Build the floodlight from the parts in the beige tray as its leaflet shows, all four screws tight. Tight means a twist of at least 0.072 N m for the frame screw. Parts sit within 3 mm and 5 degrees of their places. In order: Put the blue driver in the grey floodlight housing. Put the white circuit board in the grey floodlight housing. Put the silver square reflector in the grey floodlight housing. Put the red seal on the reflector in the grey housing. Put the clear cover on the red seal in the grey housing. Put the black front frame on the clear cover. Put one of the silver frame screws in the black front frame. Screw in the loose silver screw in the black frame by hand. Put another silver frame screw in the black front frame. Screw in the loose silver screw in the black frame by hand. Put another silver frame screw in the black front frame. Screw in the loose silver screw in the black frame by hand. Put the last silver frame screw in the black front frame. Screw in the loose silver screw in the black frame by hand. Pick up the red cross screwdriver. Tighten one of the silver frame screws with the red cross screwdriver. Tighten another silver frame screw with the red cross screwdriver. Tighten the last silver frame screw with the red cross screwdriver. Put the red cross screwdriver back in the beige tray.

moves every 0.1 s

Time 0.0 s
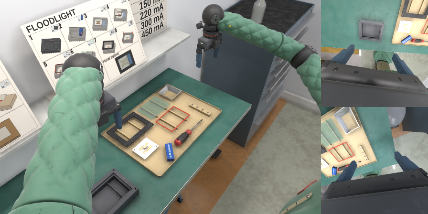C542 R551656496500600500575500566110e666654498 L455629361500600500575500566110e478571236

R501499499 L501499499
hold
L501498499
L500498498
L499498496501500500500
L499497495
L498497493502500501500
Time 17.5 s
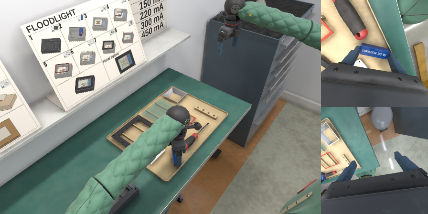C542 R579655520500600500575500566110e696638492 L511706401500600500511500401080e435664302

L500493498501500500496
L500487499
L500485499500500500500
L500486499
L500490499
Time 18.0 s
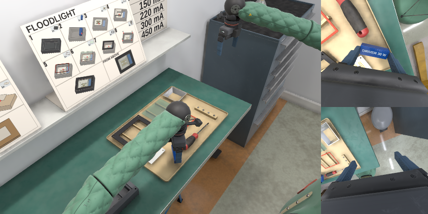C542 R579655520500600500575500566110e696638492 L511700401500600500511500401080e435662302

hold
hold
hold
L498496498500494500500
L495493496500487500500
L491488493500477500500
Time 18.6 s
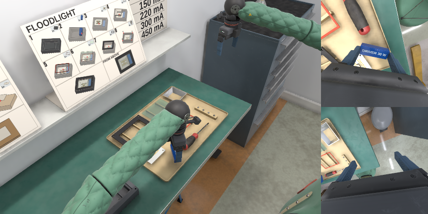C542 R579655520500600500575500566110e696638492 L510699401500600500521500402080e435661301

Re493501502 L488484491500468500500e499491488
L486483489500463500500e499491486
L484484488500460500500e499491483
L484487488500461500500e499492482
L483488488500461500500
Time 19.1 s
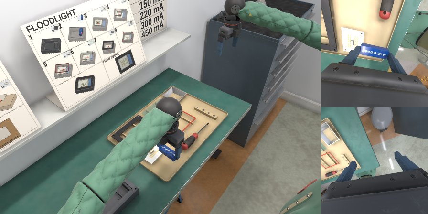C542 R579656520500600500575500566110e696638492 L502691395500600500579500439080e434655291

L482490488500460500500
L481493487500460500500
L480495486500460500500
L479497485500460500500e501497478
L479498485500460500500
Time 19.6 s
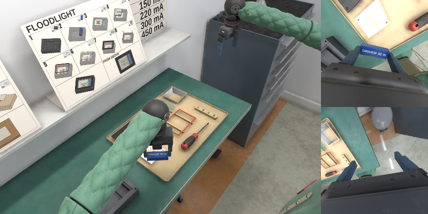C542 R579655520500600500575500566110e696638492 L491688389500600500599500511080e434653278

L479498485500460500500
L479499485500460500500
L478499486500460500500
L479499486500460501500e502499480
L479499485500460501500e503498481
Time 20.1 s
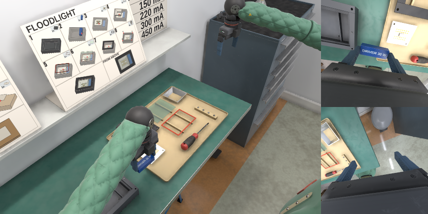C542 R579655520500600500575500566110e696638492 L479688381500600500563500578080e435653265

L479498485500460500500e503501481
R501498499 L480498486500460500500e503501484
L479499485500459500500e504500483
L480501486500460500500e503503484
L479502485500459500500e504502484
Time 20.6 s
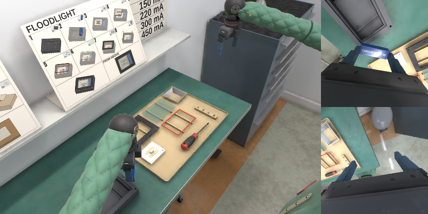C542 R579655520500600500575500566110e696638492 L468689374500600500490500600080e438653253

L480502486500460501500
L480503486500462501500
L481502488500464500500
L487503490500473500500
L493501494500484501500
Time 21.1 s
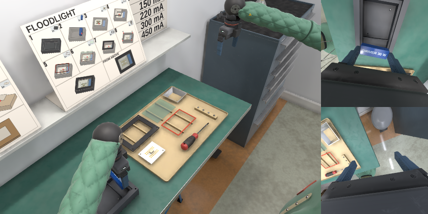C542 R579655520500600500575500566110e696638492 L457691367500600500430500572080e440654244

L497499497500492501500
hold
hold
hold
hold
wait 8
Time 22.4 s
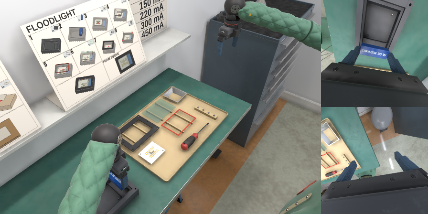C542 R579655520500600500575500566110e696638492 L456691367500600500426500567080e440654243

L501503500
L501507499
L501510499
L501512499
L501511500
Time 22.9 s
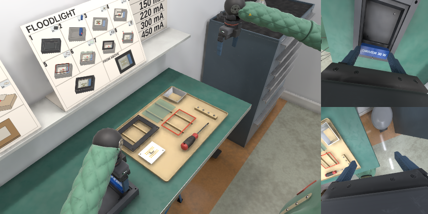C542 R579655520500600500575500566110e696638492 L457697367500600500426500567080e440656242

L501508500
L501506500
L502505501
L502506501e498500505
L501507500e498501504
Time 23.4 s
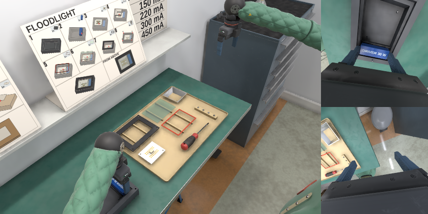C542 R579655520500600500575500566110e696638492 L457701367499600500425500567080e440657243

Re494500502 Le500501503
L501501499
hold
hold
hold
hold
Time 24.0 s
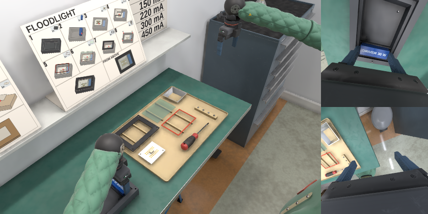C542 R579655520500600500575500566110e696638492 L457702367500600500426500567080e440657242

L501498499500500500514
L501499499500500500505
hold
hold
hold
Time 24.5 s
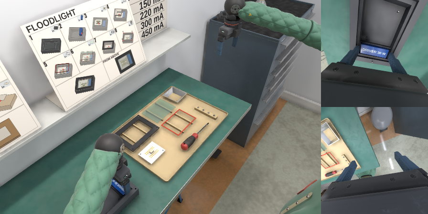C542 R579655520500600500575500566110e696638492 L457702367500600500426500567083e440657242

hold
L501498499
L501492500
L502486502500502500500
L508479511500512500500
L516476522500524500490
L523476532500534500490
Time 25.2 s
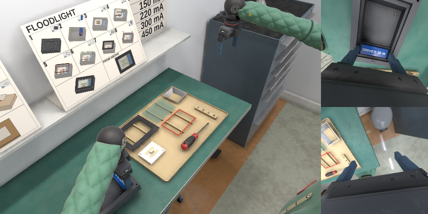C542 R579655520500600500575500566110e696638492 L460696372500600500439500579083e439655248

L527482538500540500490e489492552
L530493542500544500464e490493556
L531500543500544500500
L531505543500545500500
L529509541500544500500
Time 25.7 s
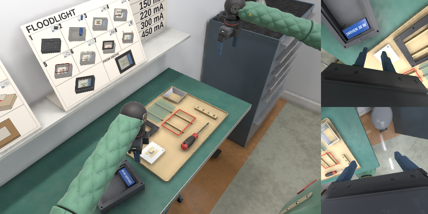C542 R579655520500600500575500566110e696638492 L476693395500600499516501599037e434653277

L524513534501539500500
L519515526501532499500e501508537
L513512516500522500500
L508507509501513500500
L503502504501506500500
